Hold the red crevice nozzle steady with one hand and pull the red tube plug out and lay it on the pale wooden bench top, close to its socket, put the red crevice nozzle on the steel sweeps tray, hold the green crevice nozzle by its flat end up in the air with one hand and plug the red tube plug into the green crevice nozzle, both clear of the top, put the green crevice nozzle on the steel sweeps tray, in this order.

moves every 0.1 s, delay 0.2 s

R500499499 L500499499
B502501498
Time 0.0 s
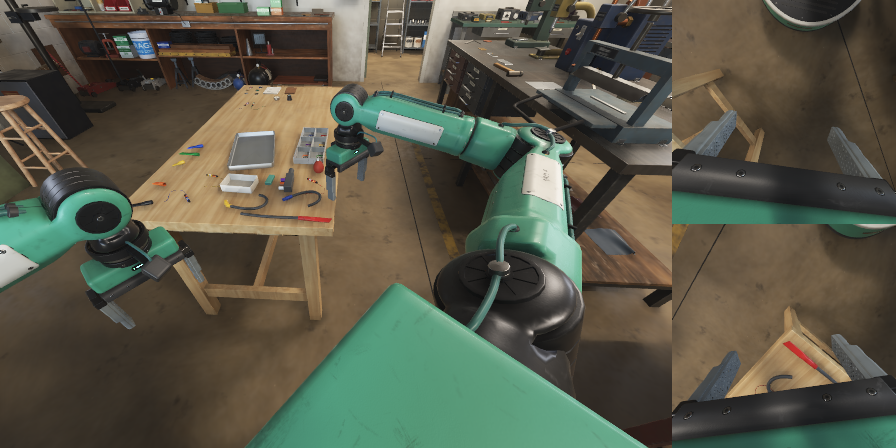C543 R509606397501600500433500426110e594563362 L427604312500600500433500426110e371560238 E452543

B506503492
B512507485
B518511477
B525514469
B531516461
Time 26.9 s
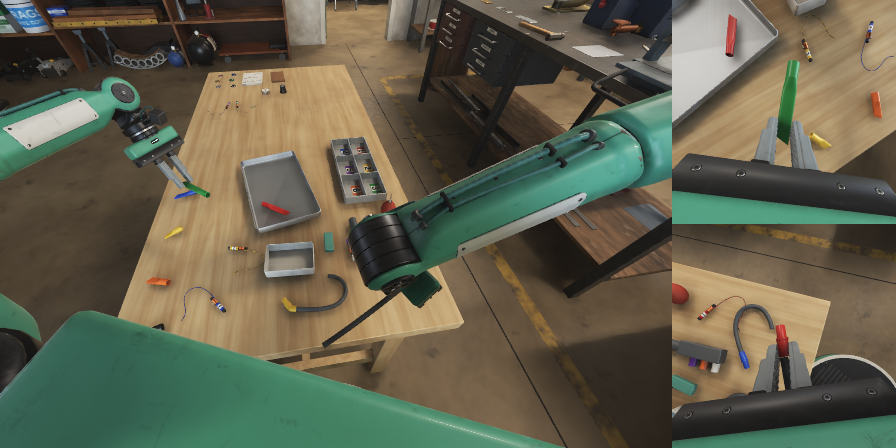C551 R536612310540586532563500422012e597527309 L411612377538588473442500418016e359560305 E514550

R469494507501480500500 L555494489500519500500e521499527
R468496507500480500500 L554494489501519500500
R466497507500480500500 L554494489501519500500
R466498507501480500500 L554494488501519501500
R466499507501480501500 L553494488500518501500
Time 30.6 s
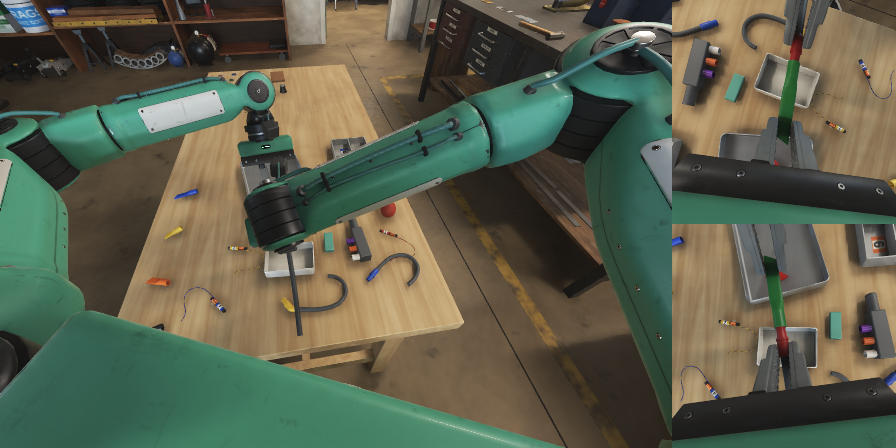C551 R475610335485584553596500528012e569530316 L468607360512590457404500473016e384560331 E514550

R498499507 L501499499499500500500
R497499511501500500500
R497498513 L501499497498500499500
R497498512502500501500
R498498512
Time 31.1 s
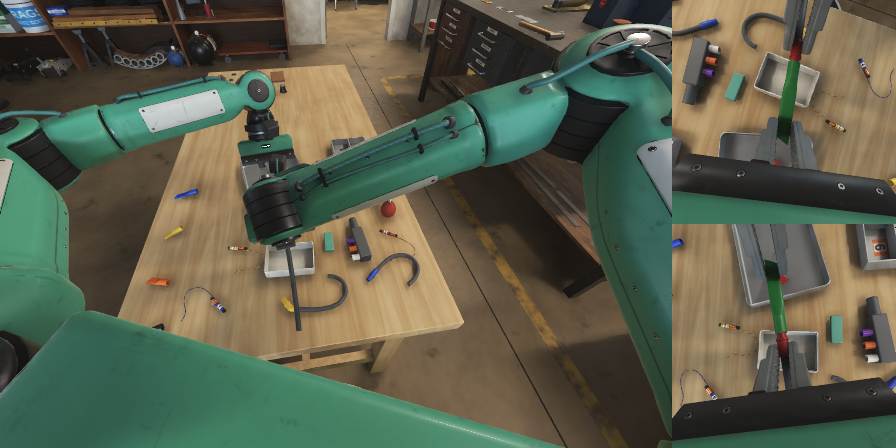C551 R474610338485584552596500528012e568530316 L467607361512590457404500473016e384560331 E514550

hold
hold
R500498506
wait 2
R501498502
R502498499501500500500 L503500494499501500500
R503498496
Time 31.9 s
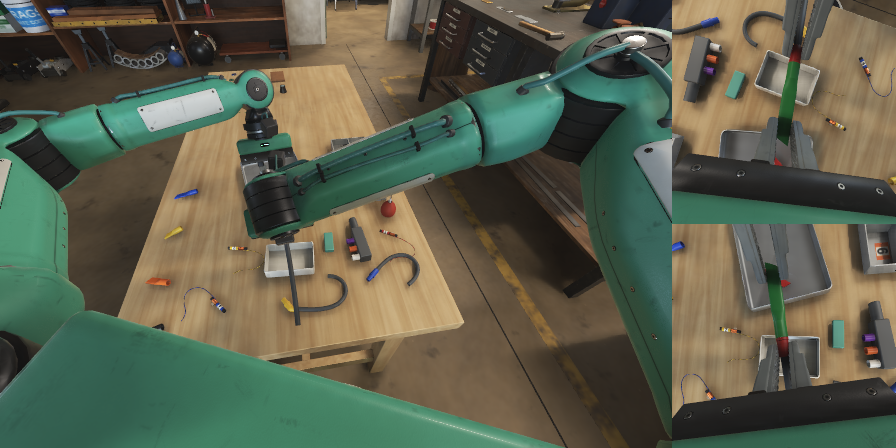C551 R473610339485584552596500528012e568531316 L467607361512590458404500472016e384560331 E514550

R503498494
R502499494 L501500497500500500500
R501499496500500500500
hold
hold
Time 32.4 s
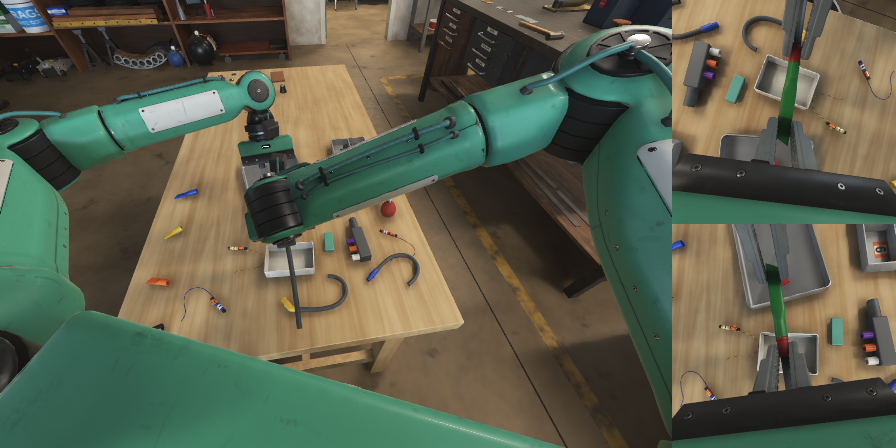C551 R474610338485583553596500528012e569531316 L468607360513589457404500473016e384560331 E514550

hold
R501498499500500500532
R500498500
hold
R501498499
R501493497
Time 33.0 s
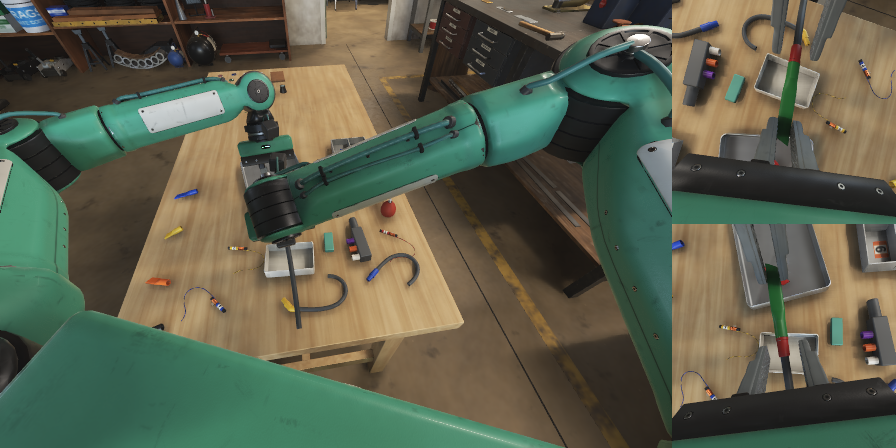C551 R474610338485584553596500528044e569531316 L468607360512590457404500473016e384560331 E514550

R502486494
R504476488
R506468481 L500499500
R508467472 L498500504500498500500
R509473468e506478492 L495501510500495500500
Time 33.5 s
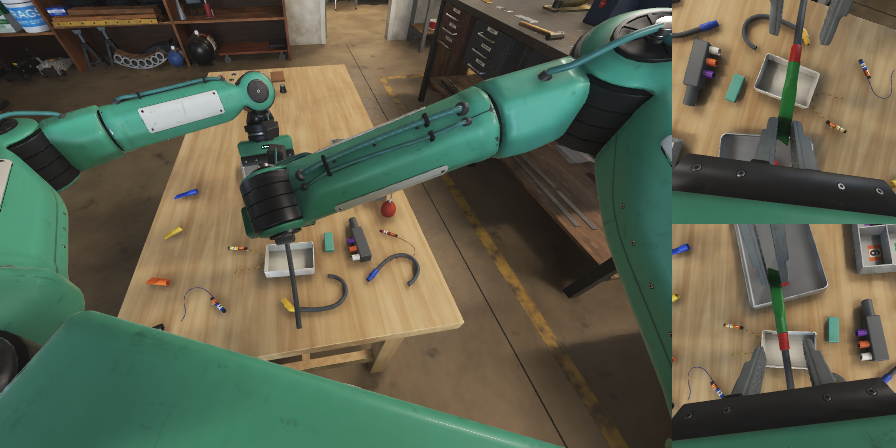C551 R475601334485584553596500528044e571525314 L468607360512590457404500473016e384560331 E514550

R508483473 L489504521500491500500
R505490482 L484506531499487500500
R503496491 L479509540499484499500
R501498497 L478509544499483499500
L477510545499482499500
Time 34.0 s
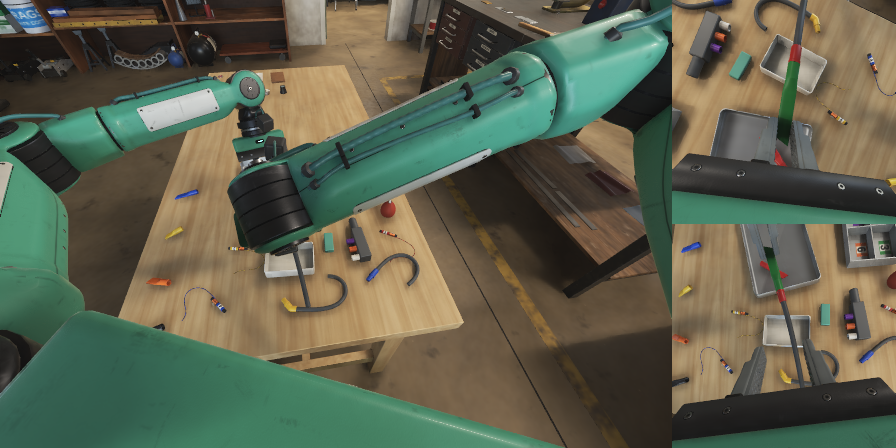C551 R478593323485583553596500528044e573518311 L461611373521589459410500456016e383562331 E514550

L478509545499482500500
L478510545499482500500
L478511544500482500500
L479512540500483499500e514504508
L482512535500485499500e517503511
